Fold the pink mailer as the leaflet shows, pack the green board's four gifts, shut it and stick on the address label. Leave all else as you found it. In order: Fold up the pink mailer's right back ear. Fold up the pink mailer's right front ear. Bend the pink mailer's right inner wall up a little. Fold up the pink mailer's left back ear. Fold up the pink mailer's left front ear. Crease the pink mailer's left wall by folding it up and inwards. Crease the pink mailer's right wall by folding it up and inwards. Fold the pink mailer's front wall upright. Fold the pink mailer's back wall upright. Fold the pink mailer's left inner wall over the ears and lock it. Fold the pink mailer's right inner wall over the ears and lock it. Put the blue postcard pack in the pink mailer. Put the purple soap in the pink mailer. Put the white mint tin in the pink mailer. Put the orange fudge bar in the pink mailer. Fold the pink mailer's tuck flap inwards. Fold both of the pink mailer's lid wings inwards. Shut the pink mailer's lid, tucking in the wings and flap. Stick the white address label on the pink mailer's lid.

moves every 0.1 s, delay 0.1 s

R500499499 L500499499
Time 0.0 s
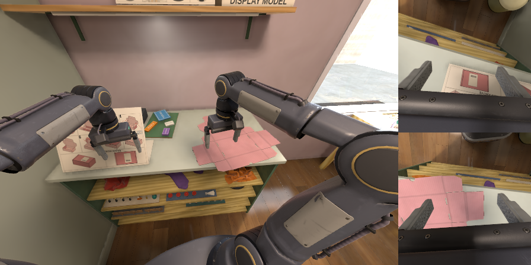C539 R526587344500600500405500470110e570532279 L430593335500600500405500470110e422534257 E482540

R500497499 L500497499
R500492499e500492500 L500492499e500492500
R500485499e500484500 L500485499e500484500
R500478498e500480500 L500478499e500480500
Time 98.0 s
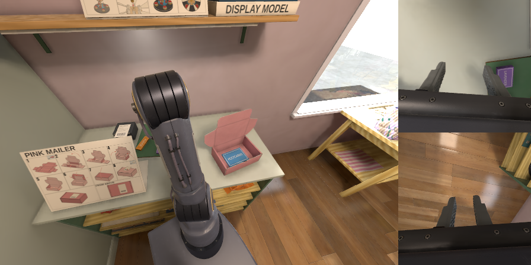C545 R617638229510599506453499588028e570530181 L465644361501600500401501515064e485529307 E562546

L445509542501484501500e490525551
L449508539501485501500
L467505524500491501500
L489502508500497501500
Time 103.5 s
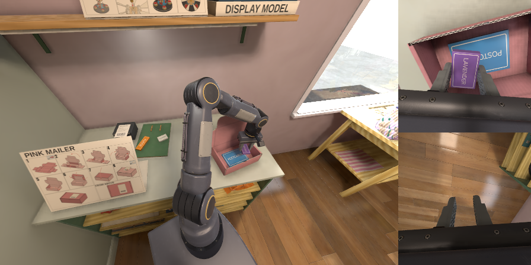C545 R616638229510599506453499588028e570530181 L569649365500600499400500492042e506549344 E562546

L498530501e509514512
L498520500500500500512
L499510499
L499503499
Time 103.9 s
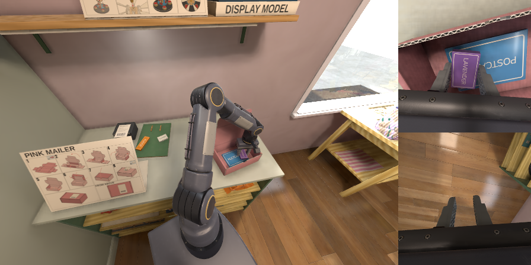C545 R616638229510599506453499588028e570530181 L569662366500600500400500492042e510555349 E562546

L499500499
hold
hold
hold
hold
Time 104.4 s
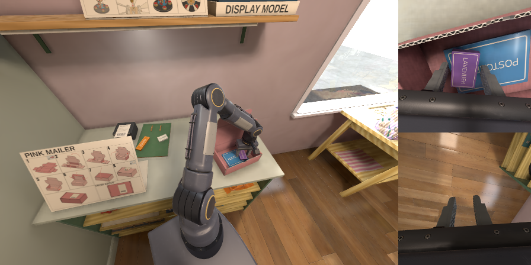C545 R616638229510599506453499588028e570530181 L569664366500600500400500492054e511556349 E562546

hold
L499471499
L497445498501501500500
L487445492501503500500
L474460486500506500507
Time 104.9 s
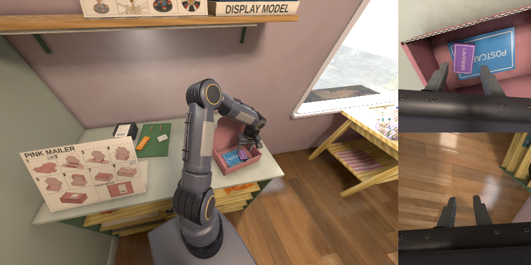C545 R616638229510599506453499588028e570530181 L568649365500600501400500494054e507549344 E562546

L459476479499510500500
L447488473499513500500
L441495470500514500500
L439497469500514500500
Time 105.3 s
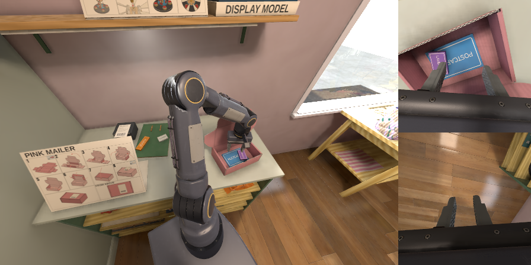C545 R617638229510599506453499588028e570530181 L549640356500600500400500510061e493538329 E562546

L439497469500514500500
L441497471500514501500
L442497477499514501500
L444498485499514500500e500494453
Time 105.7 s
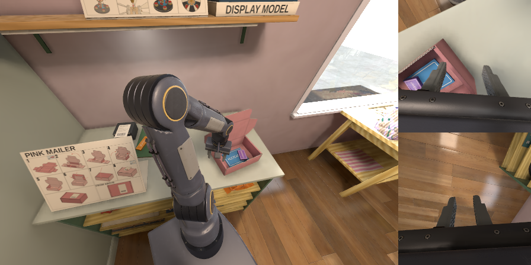C545 R617639229510599506453499588028e571530182 L522639343500600500405500531061e484528303 E562546

L446500495500513500500
L446501504500513501500
L449502514500513501500
L450503524500513501500
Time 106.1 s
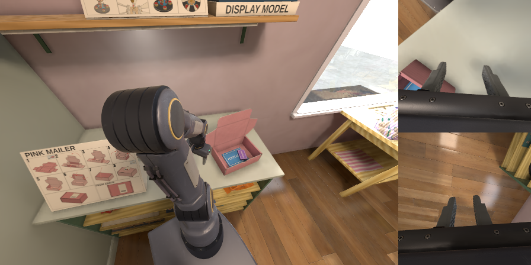C545 R617638229510599506453499588028e570530182 L499639343501600500413501549061e484526288 E562546

L452505534500513501500
L452506543500513501500
L453507549500512501500
L455507551500512501500
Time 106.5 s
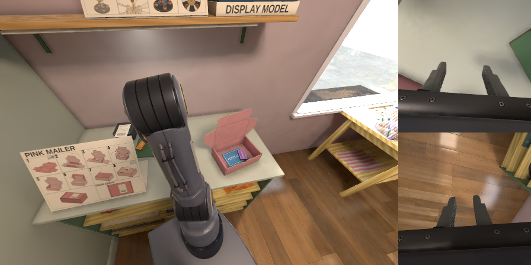C545 R617638229510599506453499588028e570530181 L479641358501600500424501565061e485527300 E562546

L456507551500512501500
L455507552501512501500
L455507552501512501500e491527548
L456507551500512501500
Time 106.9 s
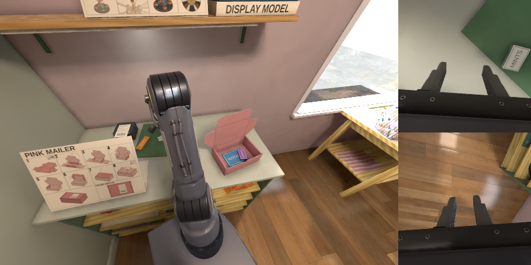C545 R617638229510599506453499588028e570530181 L459645381501600500436501577061e485535323 E562546

L457507550500512500500
L460507547501511500500
L476504528501507500500
L492501509
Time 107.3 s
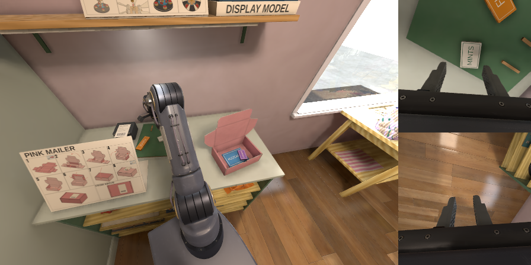C545 R617638229510599506453499588028e571530181 L442648401501600499450501587061e478550341 E562546

hold
hold
hold
hold
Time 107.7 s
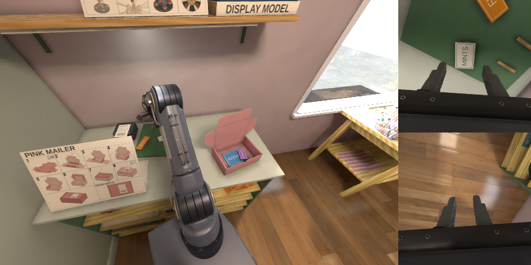C545 R617638229510599506453499588028e571530181 L441648402501600500451501587061e477552343 E562546

L501499500
hold
hold
hold
L500519499500498500500
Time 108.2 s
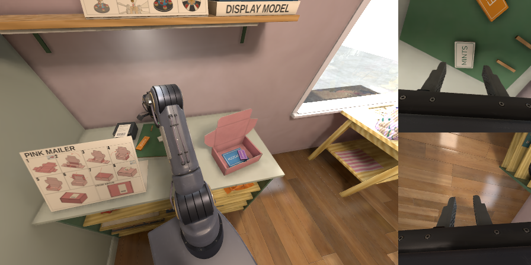C545 R617638229510599506453499588028e571530181 L441648402501600500451501587061e477552343 E562546

L499537499500496500497
L499538499500497500500
L499529499
L500517498501499501500
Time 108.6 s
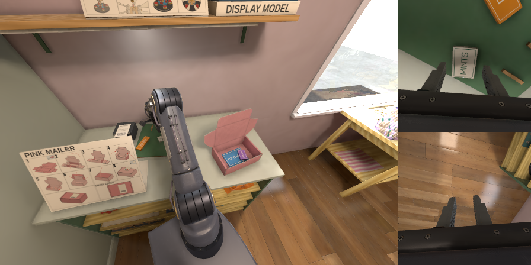C545 R617638229510599506453499588028e571530181 L441660402501600499448501585061e476558348 E562546

L500508498501499500497
L500501499500500500500
L500499499500500500497
hold
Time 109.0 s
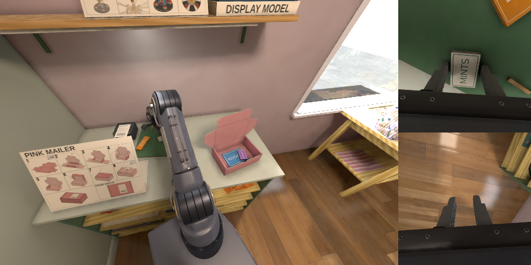C545 R617638229510599506453499588028e571530181 L441665402500600500447500585055e475560349 E562546

L500499499500500500497
hold
L500499499500500500497
hold
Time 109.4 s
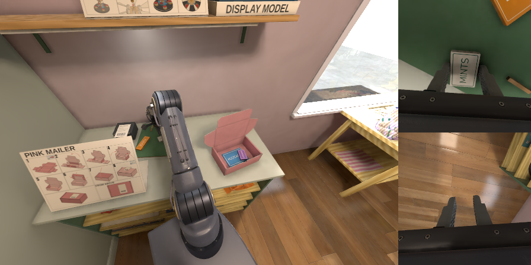C545 R617638229510599506453499588028e571530181 L441665402500600500447500585049e475560350 E562546

L500498498500500500497
hold
L499499499
hold
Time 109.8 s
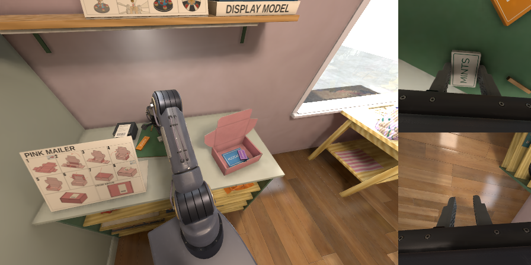C545 R617638229510599506453499588028e571530181 L441665402500600500447500585044e475560349 E562546

L500497499
L500488499
L502478496
L512470485
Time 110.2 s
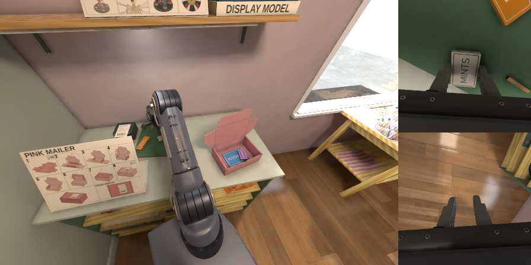C545 R617638229510599506453499588028e571530181 L441664402500600499447501585044e476559349 E562546

L523468472
L531471463
L535477457
L540484452
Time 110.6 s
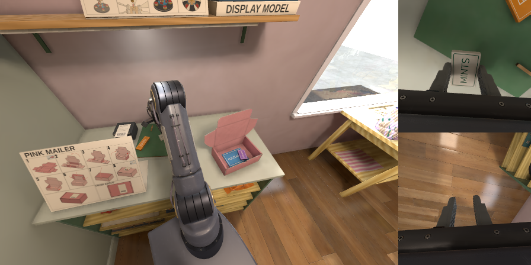C545 R617638229510599506453499588028e571530181 L450651392500600500447500585044e481545337 E562546

L543488449
L544489448
L545490447
L544490447
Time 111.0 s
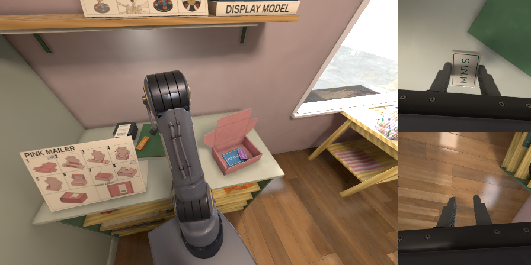C545 R617638229510599506453499588028e570530181 L468645371500600500447500585044e485532317 E562546

L544490449
L546491453
L546492460e498496462
L549494470
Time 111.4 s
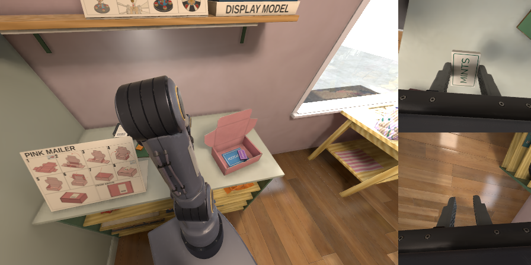C545 R617638229510599506453499588028e570530182 L488641349500600500447500585044e484527294 E562546

L551496482
L554498495
L557500505
L559502517
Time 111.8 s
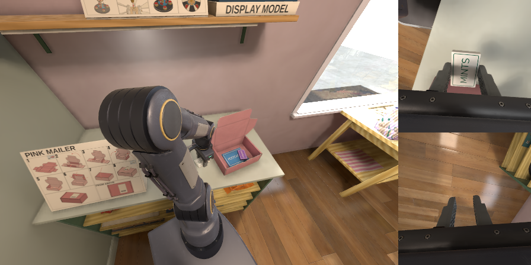C545 R617638229510599506453499588028e570530182 L510639340499600500447499585044e483526291 E562546

L562503525
L560505529
L554509527
L541520522
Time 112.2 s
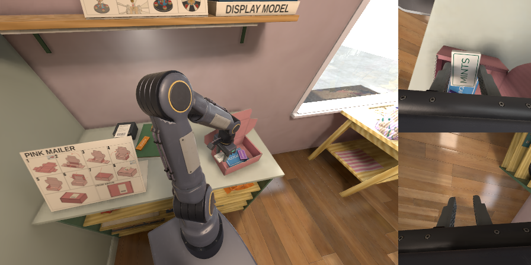C545 R617638229510599506453499588028e570530181 L536641349499600499447500585044e487531316 E562546

L524530515
L510537509
L502539504501500499500
L499533501e509517522
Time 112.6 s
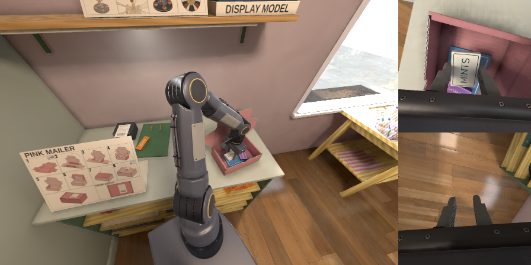C545 R617638229510599506453499588028e570530181 L548653356500600499447500585044e496541334 E562546

L499523500500500499512
L499512500
hold
L499499499501500500500
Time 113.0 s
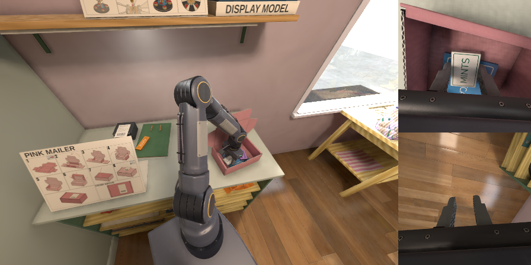C545 R617638229510599506453499588028e570530181 L548664357500600499447501585044e499546341 E562546

hold
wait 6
L499499499
hold
hold
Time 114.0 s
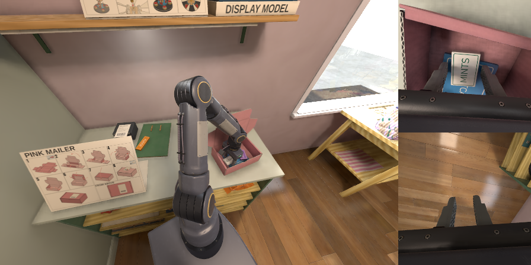C545 R617638229510599506453499588028e570530181 L548664357500600500447500585056e499546341 E562546

hold
L499471499
L496444498
L486444491500497500500
L474459485500494500504
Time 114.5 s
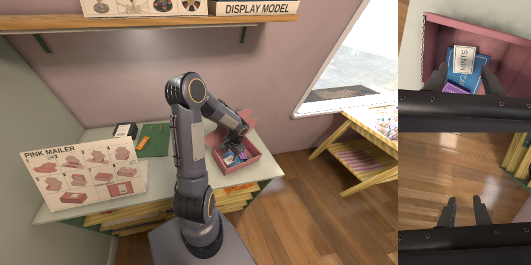C545 R617638229510599506453499588028e570530181 L547649356501600500446500584056e494540333 E562546

L458475477499490500500
L447488471499487500500
L442493470500486501500
L441494473500486501500
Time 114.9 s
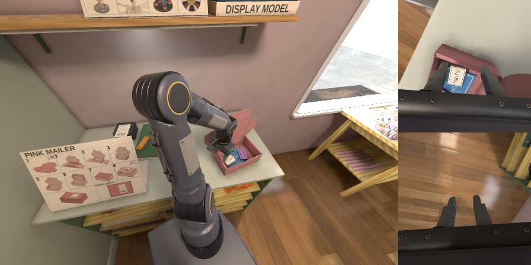C545 R617638229510599506453499588028e570530181 L527640346501600500433500574056e485529310 E562546

L441493480500487500500
L443491489499489500500
L444488500499490501500
L444486511500491501500
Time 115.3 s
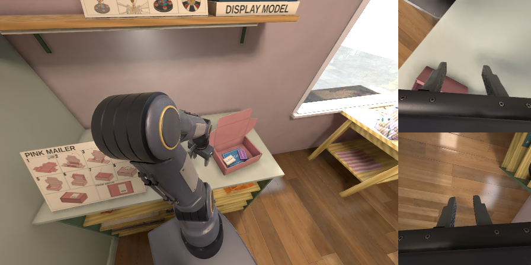C545 R617638229510599506453499588028e570530182 L502636339501600500420501561060e483526285 E562546

L445483522500492501500e508498502
L446481530499493501500e507498517
L447480536499494501500e504499529
L448479540500495501500
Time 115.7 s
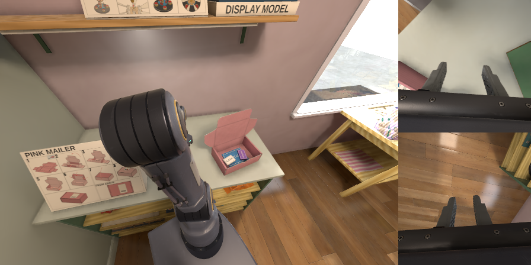C545 R617638229510599506453499588028e570530182 L479628350501600500414501551060e486526284 E562546

L448479541500495501500
L448478540500495501500
L450475536500495501500
L453470531501494501500
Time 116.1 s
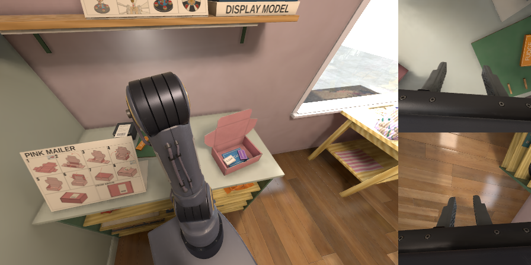C545 R617638229510599506453499588028e571530181 L457619367501600499410501544060e486527301 E562546

L454464527501494501500
L457459521500494500500
L458452517500494500500
L460451513500494501500
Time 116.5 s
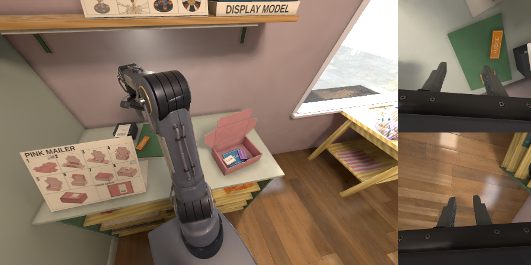C545 R617638229510599506453499588028e571530181 L437602379501600500407501536060e485532316 E562546

L464461510500494501500
L468476509501494500500
L475507506501496500500
L481536504500497500500
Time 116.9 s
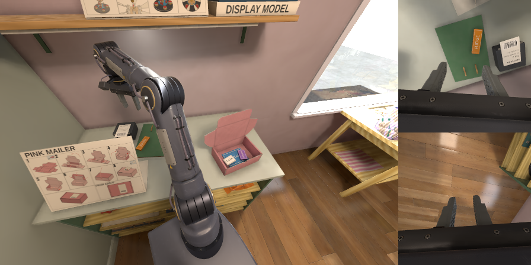C545 R617638229510599506453499588028e571530181 L422588384500600500404500528060e479540329 E562546

L486555503500497500500
L488563502
L489567502500498500500
L489564502
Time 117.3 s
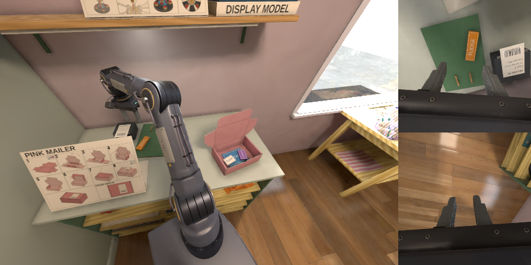C545 R617638229510599506453499588028e571530181 L416614385501600500403501525060e476545335 E562546

L489565502501498501500
L489562502501498501500
L494536500
L498512499500499500500
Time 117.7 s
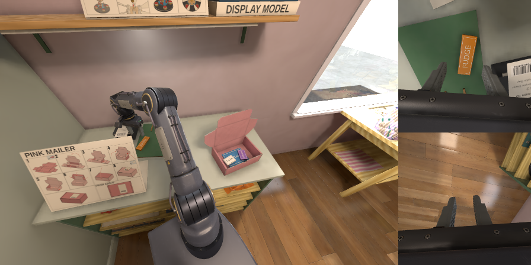C545 R617638229510599506453499588028e571530181 L412641386500600500402500522060e472554343 E562546

hold
hold
hold
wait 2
L501498499
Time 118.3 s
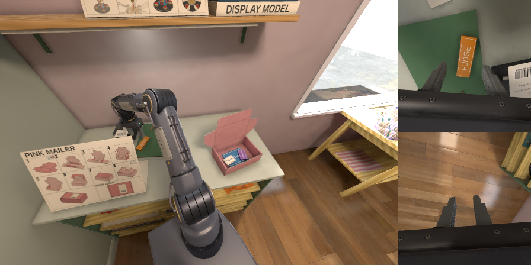C545 R617638229510599506453499588028e571530181 L411642387500600500402500521060e471556344 E562546

hold
hold
hold
L499526505500503500497
L499551510500505500496
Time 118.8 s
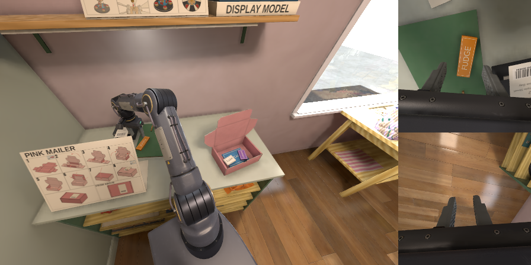C545 R617638229510599506453499588028e571530181 L412642387500600500402500521060e471556344 E562546

L499555509500504500500
L499542505501502500497
L499523500
L500509499500500500497
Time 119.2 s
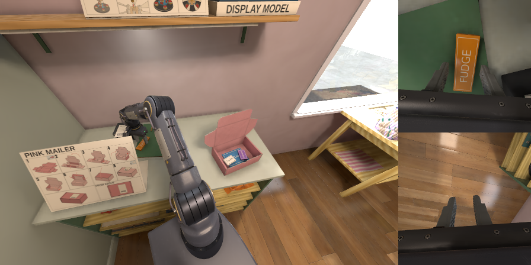C545 R617638229510599506453499588028e571530181 L411663390501600500404501527053e467567350 E562546

L500502499500500500500
L500500499500500500497
hold
L500499499501500500497
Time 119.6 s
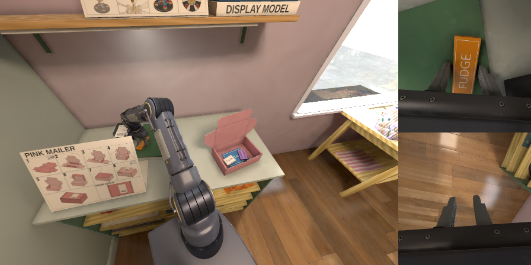C545 R617638229510599506453499588028e571530181 L411665390501600500404501527047e466568351 E562546

hold
L500499499500500500497
hold
L500499499500500500497
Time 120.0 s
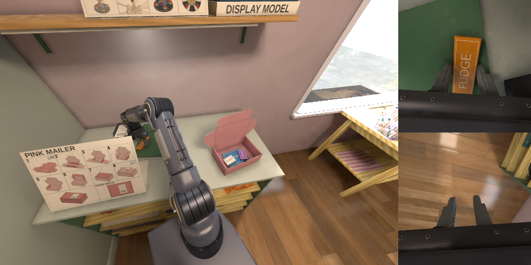C545 R617638229510599506453499588028e571530181 L411665390501600500404501527041e466568351 E562546

hold
L500499499500500500497
hold
hold
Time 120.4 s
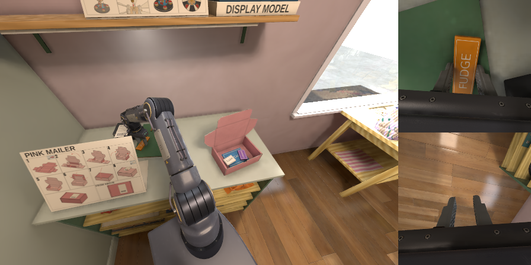C545 R617638229510599506453499588028e571530181 L411665390501600500404501527037e466568351 E562546

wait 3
L501488499
L503477498
L515468492500501500500
L528464488500502500500
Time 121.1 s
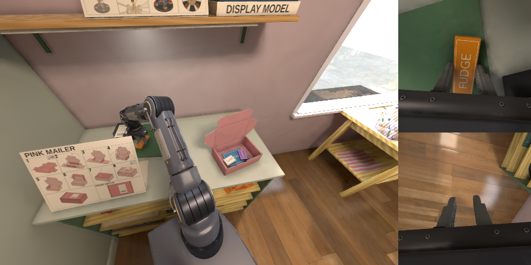C545 R617638229510599506453499588028e571530181 L412661390501600500404501527036e467565349 E562546

L537461493500505500500
L542460500500508500500
L544463506500510500500
L547465506500512500500
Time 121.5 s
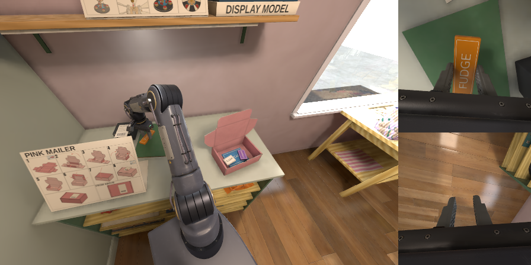C545 R617638229510599506453499588028e571530181 L426645388500600500406500534036e478550341 E562546

L549473495500511500500
L547484481500509500500
L547493467499507500500
L547500456499506499500
